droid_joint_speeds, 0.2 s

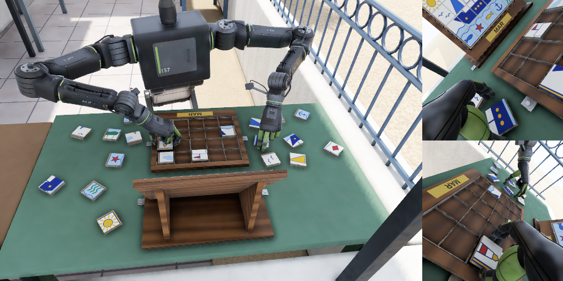R joints 105 56 -111 125 101 -44 -17, 359 -155 30, -1 0 -100, 18 98 0, 51, tips 16 15 124, 24 81 125, 6 80 125, -10 43 56, -22 42 51. L joints 75 76 -84 123 71 -48 22, 425 208 17, -1 0 -100, -86 51 1, 79, tips 15 0 125, 24 -94 126, 6 -94 125, -10 -40 67, -21 -39 60. Torso joints 340. Base. Camera 1139 -234 793, -68 22 -70, 29 96 3

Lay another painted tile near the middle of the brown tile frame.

[-0.05, 0.00, -0.01, -0.02, -0.02, 0.01, -0.06, 0.63, 0.000, 0.000, 0.000, 0.000, 0.000, 0.000, 0.000, 0.000, 0.000, 0.000, 0.000, 0.000, 0.000, 0.000, 0.000, -0.07, -0.04, -0.03, -0.05, -0.08, 0.07, 0.02, 0.18, 0.000, 0.000, 0.000, 0.000, 0.000, 0.000, 0.000, 0.000, 0.000, 0.000, 0.000, 0.000, 0.000, 0.000, 0.000, 0.000, 0.000, 0.000, 0.00]
